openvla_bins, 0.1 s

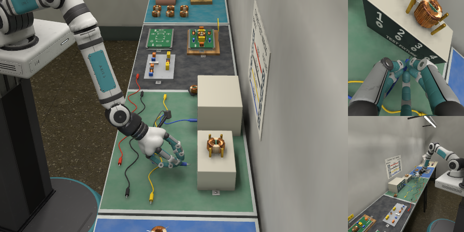R 11 142 1558, 73 58 35, -25 71 -65, 12, tips 0 -14 147, 13 -4 147, 8 11 147, -8 12 146, -13 -4 147. Base. Camera 1037, -1 -83 -55

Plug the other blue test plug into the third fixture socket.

129 127 128 128 129 123 18 128 128 128 128 128 128 128 128 128 128 128 128 128 128 128 128 128 128
